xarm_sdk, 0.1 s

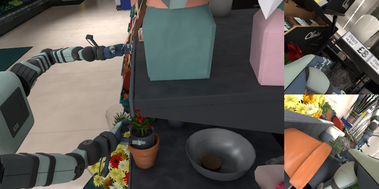R 542 -71 128, 94 23 -24, -23 97 2, 70, tips 13 -3 105, 18 79 106, 4 80 106, -10 73 102. L 490 269 304, 52 -84 14, -85 -52 -2, 81, tips 13 10 103, 18 -89 104, 3 -89 105, -11 -90 102. Camera 578 -722 648, -3 87 -49, 100 -1 -7
right.set_servo_cartesian([541.8, -71.5, 128.3, 174.6, 75.8, -171.8])
right.set_gripper_position(733)
right.move_thumb(12.9, -2.8, 105.3)
right.move_index(17.7, 78.9, 105.7)
right.move_middle(3.9, 79.7, 105.6)
right.move_ring(-10.3, 73.0, 102.2)
left.set_servo_cartesian([490.1, 268.7, 304.3, -8.9, -81.9, 130.4])
left.set_gripper_position(850)
left.move_thumb(12.6, 10.3, 103.3)
left.move_index(17.8, -89.0, 104.3)
left.move_middle(3.3, -89.5, 105.3)
left.move_ring(-10.6, -90.1, 102.1)

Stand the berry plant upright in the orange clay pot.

right.set_servo_cartesian([540.8, -71.4, 115.2, 174.6, 75.9, -171.8])
right.set_gripper_position(574)
right.move_thumb(12.5, 29.2, 105.3)
right.move_index(16.7, 58.1, 105.3)
right.move_middle(3.4, 64.5, 104.0)
right.move_ring(-10.4, 72.8, 102.2)
left.set_servo_cartesian([489.3, 268.7, 304.6, -8.5, -81.9, 130.0])
